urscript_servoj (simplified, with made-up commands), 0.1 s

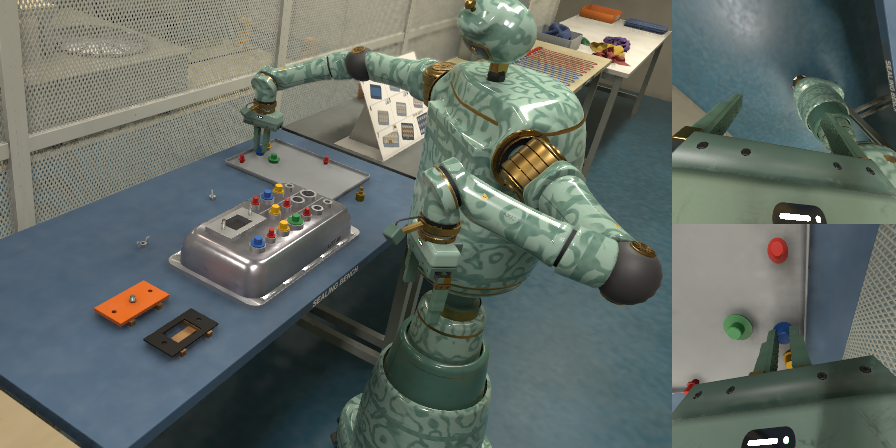R joints 81 69 -102 52 -101 79 -97, 429 -638 28, -1 -1 -100, 83 -56 0, 16. L joints 136 94 -121 136 137 -122 85, 293 383 211, 0 0 -100, 0 -100 0, 110. Torso joints 366. Base. Camera 729 1237 839, -26 -84 -48, -97 21 15
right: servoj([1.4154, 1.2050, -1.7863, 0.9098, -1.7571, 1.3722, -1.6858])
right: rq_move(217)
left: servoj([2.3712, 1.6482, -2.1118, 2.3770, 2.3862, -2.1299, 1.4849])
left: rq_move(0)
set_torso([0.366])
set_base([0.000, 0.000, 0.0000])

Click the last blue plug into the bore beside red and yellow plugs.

right: servoj([1.4100, 1.2033, -1.7863, 0.9075, -1.7533, 1.3687, -1.6859])
right: rq_move(254)
left: servoj([2.3713, 1.6460, -2.1114, 2.3768, 2.3872, -2.1295, 1.4862])
set_base([0.000, 0.000, 0.0001])
